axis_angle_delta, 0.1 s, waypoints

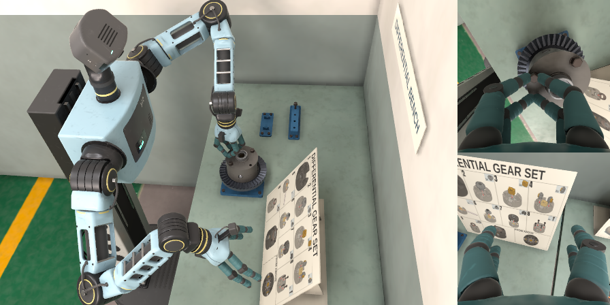R 469 -340 260, 69 19 -70, 27 -96 0, 112, tips 18 -66 131, 19 65 131, -19 65 132, -19 -66 131. L 353 104 138, 0 0 -100, 94 -35 0, 7, tips 18 12 131, 19 -11 130, -19 -5 128, -19 6 128. Base. Camera 576 -836 1223, -16 64 -75, 99 14 -8

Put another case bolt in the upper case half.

right position: 0.0 0.0 0.0; gripper: 11.1; thumb: 0.0 0.0 0.0; index: 0.0 0.0 0.0; middle: 0.0 -0.1 0.0; ring: 0.0 0.1 0.0
left position: -1.0 0.8 -0.1; rotation: 0.00 -0.01 -1.00 38.4; gripper: 0.0; thumb: 0.0 -1.5 -0.6; index: 0.0 2.4 -1.4; middle: 0.0 1.5 -0.8; ring: 0.0 -1.5 -0.8
base: 0.0 0.0 0.0
